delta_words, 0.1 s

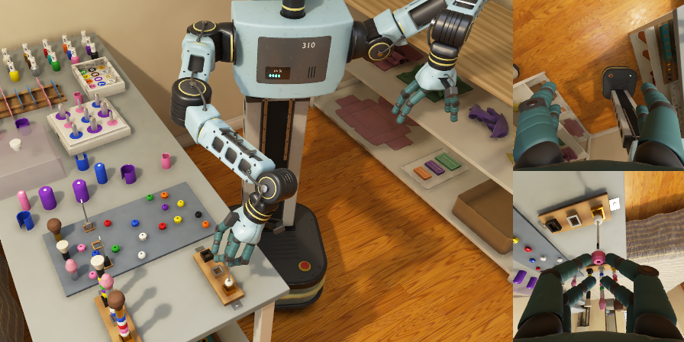R -39 918 717, -48 87 -14, 28 0 -96, 16, tips 18 -16 130, 19 16 131, -19 11 129, -19 -11 129. L 428 715 995, 0 100 0, -99 0 -10, 112, tips 19 66 131, 19 -66 131, -19 -66 131, -19 66 131. Base. Camera 1076, 2 68 74, 100 -4 0

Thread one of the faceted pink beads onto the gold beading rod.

R down 18 away 1 close 16t500503499i500496499m500500500r500500500 L tipaway 0 B500500500
